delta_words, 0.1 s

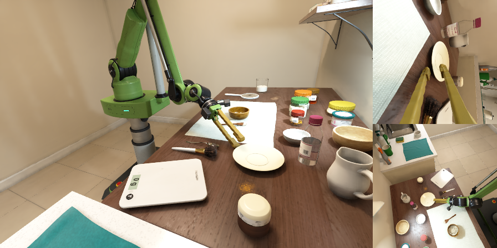R 147 323 550, 43 50 -75, 26 -87 -42, 26. Camera 357, -4 40 91, 100 10 0

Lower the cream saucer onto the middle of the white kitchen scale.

R right 7 down 4 near 12 tipaway 0
